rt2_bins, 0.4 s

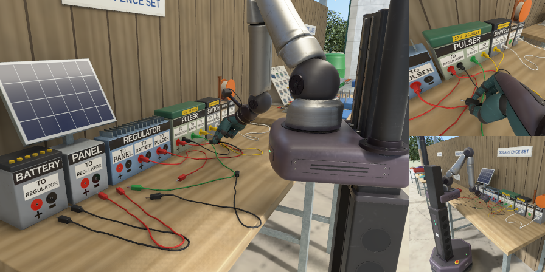R 344 -306 90, 56 14 -82, 24 -97 -1, 1, tips 16 35 124, 18 58 125, 6 45 63, -10 43 56, -22 42 51. Base. Camera 174 799 425, 18 -94 -27, -98 -19 0

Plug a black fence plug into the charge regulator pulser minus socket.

0 159 136 127 127 129 69 255 128 128 128 128 128 128 128 128 128 128 128 128 128 128 128 128 128 128
